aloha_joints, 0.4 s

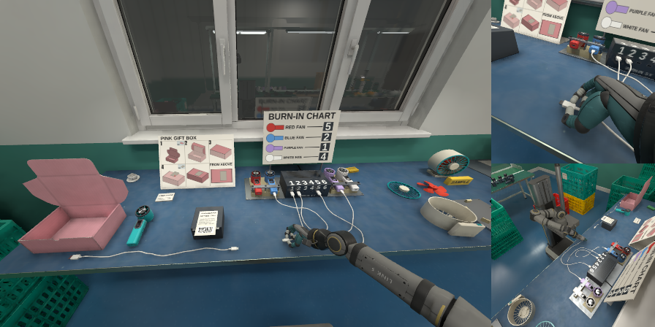R joints -73 -69 -92 135 124 -26 -157, 413 -26 11, 0 57 -82, 100 0 0, 2, tips 15 28 90, 16 48 92, 6 36 57. Torso joints 362. Base. Camera 29 154 616, 85 -4 -53, -4 -100 0
[-1.272, -1.202, -1.610, 2.356, 2.158, -0.462, -2.733, 0.02, 0.015, 0.028, 0.090, 0.016, 0.048, 0.092, 0.006, 0.036, 0.057, 0.362, 0.000, 0.000, 0.000]

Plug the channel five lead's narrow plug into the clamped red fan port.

[-1.276, -1.179, -1.466, 2.312, 2.238, -0.557, -2.690, 0.00, 0.016, 0.037, 0.085, 0.017, 0.038, 0.086, 0.006, 0.037, 0.053, 0.363, 0.000, 0.000, 0.000]
